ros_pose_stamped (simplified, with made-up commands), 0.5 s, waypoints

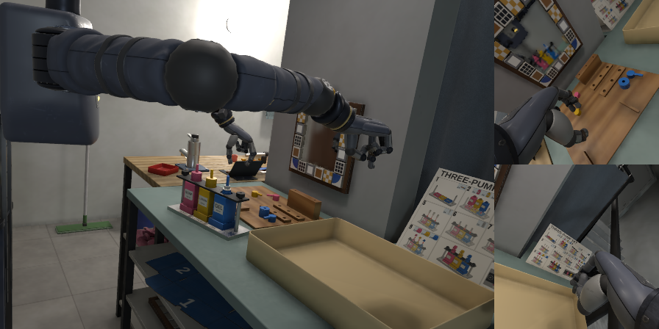R 688 -329 297, 43 1 -90, 90 0 43, 0, tips 21 44 80, 18 47 124, 6 44 75, -10 40 66, -22 39 60. L 605 253 154, 0 -1 -100, -98 19 0, 43, tips 15 -18 124, 24 -75 125, 6 -76 125, -10 -40 66, -21 -39 59. Base. Camera 109 -1022 456, 37 90 -22, 93 -35 12
right_pose: {position: {x: 0.6882, y: -0.3286, z: 0.2973}, orientation: {x: 0.691, y: 0.689, z: 0.157, w: 0.153}}
right_gripper: {position: 0.0000}
right_thumb: {thumb_x: 0.0211, thumb_y: 0.0437, thumb_z: 0.0803}
right_index: {index_x: 0.0177, index_y: 0.0470, index_z: 0.1243}
right_middle: {middle_x: 0.0058, middle_y: 0.0437, middle_z: 0.0746}
right_ring: {ring_x: -0.0103, ring_y: 0.0402, ring_z: 0.0658}
right_little: {little_x: -0.0221, little_y: 0.0390, little_z: 0.0597}
left_pose: {position: {x: 0.6050, y: 0.2532, z: 0.1539}, orientation: {x: 0.635, y: -0.773, z: 0.002, w: 0.002}}
left_gripper: {position: 0.0430}
left_thumb: {thumb_x: 0.0151, thumb_y: -0.0176, thumb_z: 0.1245}
left_index: {index_x: 0.0237, index_y: -0.0754, index_z: 0.1250}
left_middle: {middle_x: 0.0063, middle_y: -0.0759, middle_z: 0.1251}
left_ring: {ring_x: -0.0100, ring_y: -0.0403, ring_z: 0.0659}
left_little: {little_x: -0.0212, little_y: -0.0393, little_z: 0.0593}
base: {forward: 0.0000, left: 0.0000, turn_left: 0.000}

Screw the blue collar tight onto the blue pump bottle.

right_pose: {position: {x: 0.6873, y: -0.3340, z: 0.2961}, orientation: {x: 0.691, y: 0.689, z: 0.159, w: 0.152}}
right_thumb: {thumb_x: 0.0211, thumb_y: 0.0439, thumb_z: 0.0800}
right_index: {index_x: 0.0175, index_y: 0.0477, index_z: 0.1248}
right_ring: {ring_x: -0.0103, ring_y: 0.0402, ring_z: 0.0657}
right_little: {little_x: -0.0225, little_y: 0.0383, little_z: 0.0600}
left_pose: {position: {x: 0.6050, y: 0.2481, z: 0.1545}, orientation: {x: 0.634, y: -0.773, z: 0.000, w: 0.001}}
left_gripper: {position: 0.0434}
left_thumb: {thumb_x: 0.0149, thumb_y: -0.0176, thumb_z: 0.1245}
left_index: {index_x: 0.0237, index_y: -0.0755, index_z: 0.1250}
left_middle: {middle_x: 0.0066, middle_y: -0.0755, middle_z: 0.1246}
left_ring: {ring_x: -0.0101, ring_y: -0.0404, ring_z: 0.0652}
left_little: {little_x: -0.0210, little_y: -0.0388, little_z: 0.0592}
base: {forward: 0.0001, left: 0.0000, turn_left: -0.221}
